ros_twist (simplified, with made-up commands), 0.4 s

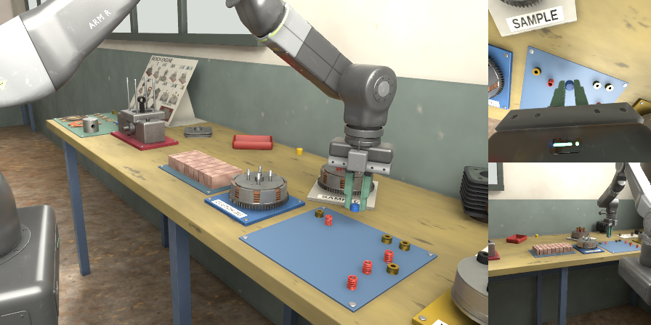R 701 -16 55, 0 0 -100, 64 -77 0, 17. Base. Camera 215 -562 360, 39 87 -31, 91 -41 2

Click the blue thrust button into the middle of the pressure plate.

twist: {linear: {x: -0.113, y: 0.186, z: 0.055}, angular: {x: 0.00, y: 0.00, z: -0.43}}
gripper: {position: 0.000}
cmd_vel: {linear: {x: 0.000, y: 0.000}, angular: {z: 0.000}}
